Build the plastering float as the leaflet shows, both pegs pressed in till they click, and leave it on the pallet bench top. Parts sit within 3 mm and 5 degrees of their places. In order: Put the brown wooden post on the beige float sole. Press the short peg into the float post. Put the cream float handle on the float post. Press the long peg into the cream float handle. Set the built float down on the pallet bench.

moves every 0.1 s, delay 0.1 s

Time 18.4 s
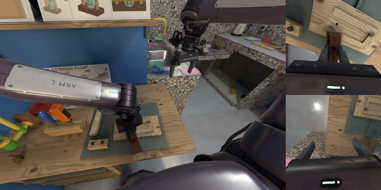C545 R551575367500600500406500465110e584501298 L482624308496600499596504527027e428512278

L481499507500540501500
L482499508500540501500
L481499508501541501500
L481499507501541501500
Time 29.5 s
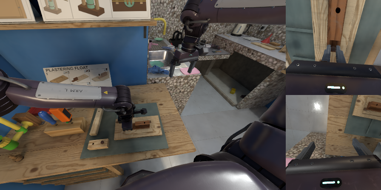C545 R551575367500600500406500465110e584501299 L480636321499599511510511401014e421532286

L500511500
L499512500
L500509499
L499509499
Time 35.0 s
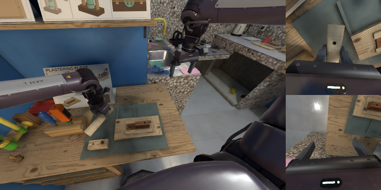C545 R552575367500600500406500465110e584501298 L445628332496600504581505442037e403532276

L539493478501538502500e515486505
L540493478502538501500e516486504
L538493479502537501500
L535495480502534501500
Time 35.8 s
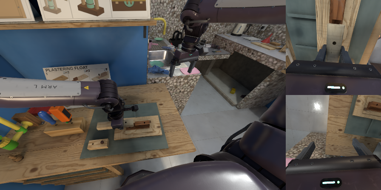C545 R551574367500600500406500465110e584501298 L470628319500599510509510401037e412526279

hold
L500499499
hold
L502499500
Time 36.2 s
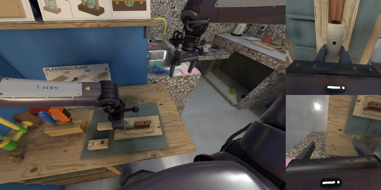C545 R551574367500600500406500465110e584501298 L471628319500599510510510401037e412526279

L504499500
L504500499
L503500499
L502500499
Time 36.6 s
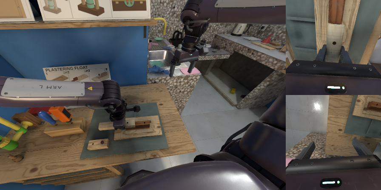C545 R551574367500600500406500465110e584501298 L472628319500599510510510401037e414526280

L503500499
L504500499
L504499499
hold
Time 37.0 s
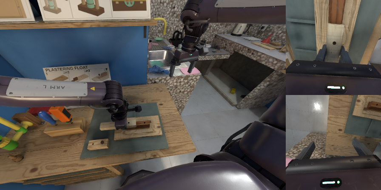C545 R551574367500600500406500465110e584501298 L474629319500599510510510401037e415526281

hold
hold
L512499500
L524499501
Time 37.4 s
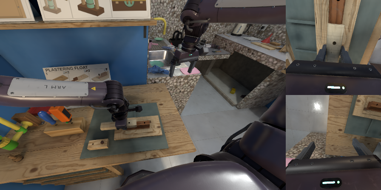C545 R552574367500600500406500465110e584501298 L477629320500599510510510401037e417527282

L530499502
L531499502
L529499501
L526499501
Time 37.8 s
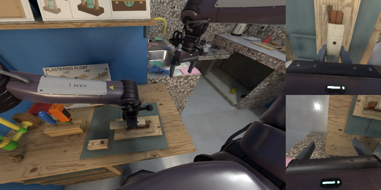C545 R551574367500600500406500465110e584501298 L490629321499599510510510401037e428528286

L519499501
L510499500
L505499499
L504499499
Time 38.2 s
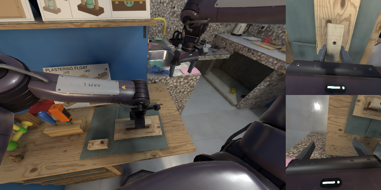C545 R551574367500600500406500465110e584500298 L496628322499599510510510401037e434529288

L503499499
hold
hold
hold
L500499498500500500517
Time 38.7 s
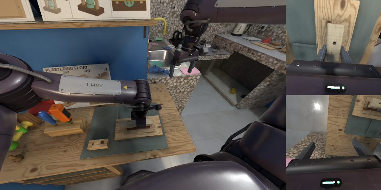C545 R551574367500600500406500465110e584501298 L497628322499599510510510401037e434529288

hold
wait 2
L499499499
hold
L498497499
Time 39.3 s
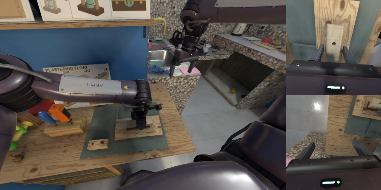C545 R551574367500600500406500465110e584501298 L497628322499599510510510401054e434529288

L496484497
L490472494
L473476486499500500500
L456486478497500500500e459488483
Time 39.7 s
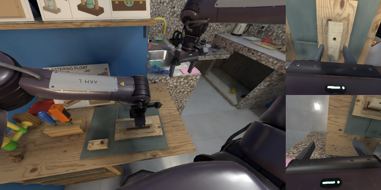C545 R551574367500600500406500465110e584501298 L493621320499599510510510401054e427524284

L447494475496500499500e453492479
L445498474497500500500
L446500474497500500500
L447500474496500500500
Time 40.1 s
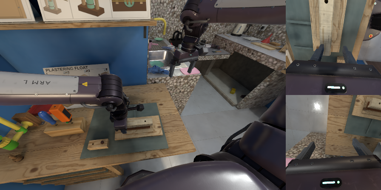C545 R551575367500600500406500465110e584501298 L470619309500600506510506401054e406522273

L447502474496500500500
L450506475497500500482
L466516483
L484523491e494511498
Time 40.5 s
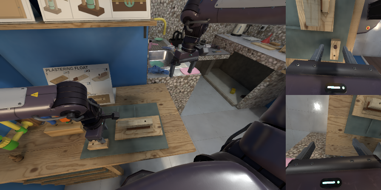C545 R552575367500600500406500465110e585501299 L449621299501600501510501401054e390525260

L495516497499500501500e501505504
hold
L501500499
hold
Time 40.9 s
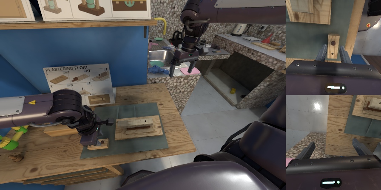C545 R552575367500600500406500465110e584501298 L446626298500600500510500400036e390526260

hold
hold
hold
hold
hold
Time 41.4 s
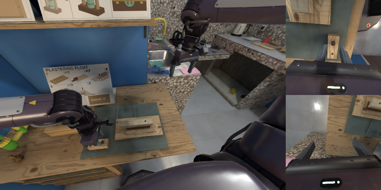C545 R552574367500600500406500465110e584501298 L446626298500600500510500400036e390526261

L499508499
L499518499
L499521499
L500519499
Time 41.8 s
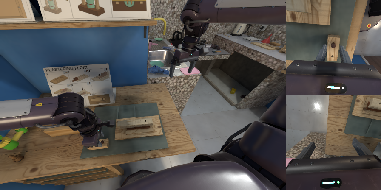C545 R552574367500600500406500465110e584501298 L446633298500600500510500400036e391529263

L500511499
hold
hold
L500499498500499500464
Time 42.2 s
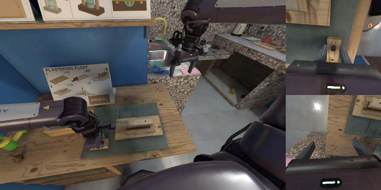C545 R552574367500600500406500465110e584501298 L446636298500600500510500400036e391531264

hold
hold
hold
hold
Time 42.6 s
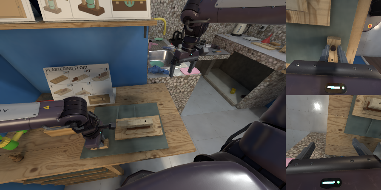C545 R552574367500600500406500465110e584501298 L446636298500600500511500401015e391531264

hold
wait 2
L499488499
L499477499
L500472499
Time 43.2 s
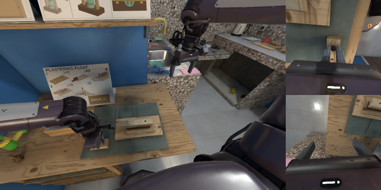C545 R552574367500600500406500465110e584501298 L446632298500600500511500401014e390529262

L503471500
L514468505501500500500e510482501
L528468511e520480512
L543475516502501500500e532485525
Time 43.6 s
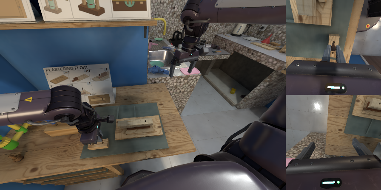C545 R552574367500600500406500465110e585501299 L451619300500600501511501401014e395521263

L553483520503501500500e540491532
L557487521503500500500e545494532
L557487521503500500500e548495528
L556487520503500500500e550495523
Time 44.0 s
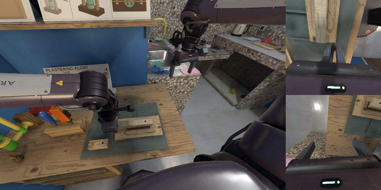C545 R552575367500600500406500465110e584501298 L474612309499600504510504401014e414517276

L554487520504500500500
L551490519
L544494516503500499500
L528506510
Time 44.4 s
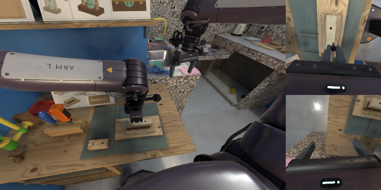C545 R551575367500600500406500465110e584501298 L497607318499600508510508401014e435516282

L512515504
L502512501
hold
hold
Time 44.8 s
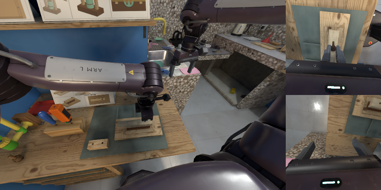C545 R551575367500600500406500465110e584501298 L503611321499600510510510401014e439519284

L500499498
hold
hold
L500502499
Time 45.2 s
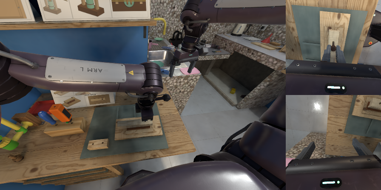C545 R551575367500600500406500465110e584501298 L503611321499600510510510401014e439519284

L500505499
L500507499
L500506500500500500500
hold
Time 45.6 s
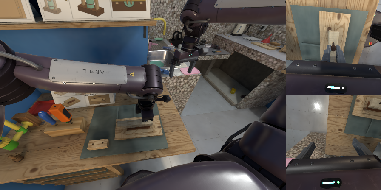C545 R551575367500600500406500465110e584501298 L503614321499600510510510401014e440521285

hold
hold
L500506499
L500512500
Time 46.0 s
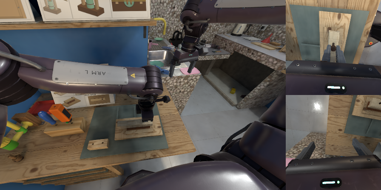C545 R551575367500600500406500465110e584501298 L503615321499600510510510401014e440521285

L500514500
L499513500
L500512500
L500513500
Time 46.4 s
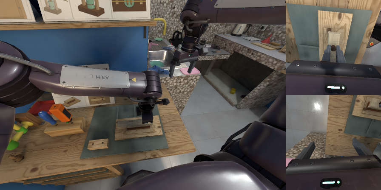C545 R551575367500600500406500465110e584501299 L504619322499600510510510401014e441524287

L500513500
L500512500
L500509500
hold
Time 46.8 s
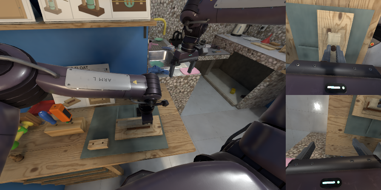C545 R551575367500600500406500465110e584501299 L504622323499600510510510401014e441525288

hold
hold
L499504499500500500540
L499500498500500500540
L499499498500500500540
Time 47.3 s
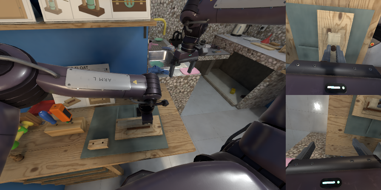C545 R551575367500600500406500465110e584501299 L503622322499600510510510401014e441525287

L498499498501500500540
L489499497501500500533
L480500496
L477505496500500501500
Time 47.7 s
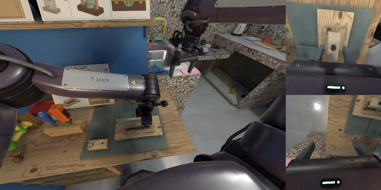C545 R551575367500600500406500465110e584501298 L501622322499599510510510401054e439524287

L480510498
L488514500
L495515500
L499509499
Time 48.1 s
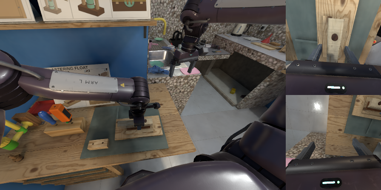C545 R551575367500600500406500465110e584501298 L494627321498599510510510401064e433527287

L500502499
hold
L499499498500500500460
L499499499500500500460
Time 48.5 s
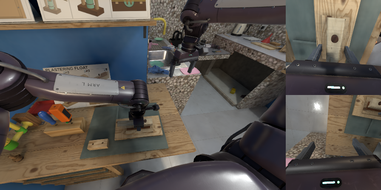C545 R551575367500600500406500465110e584501298 L493628321498599510510510401064e433527287

L499499499500500500460
hold
L499500499501500500460
L500500499501500500462
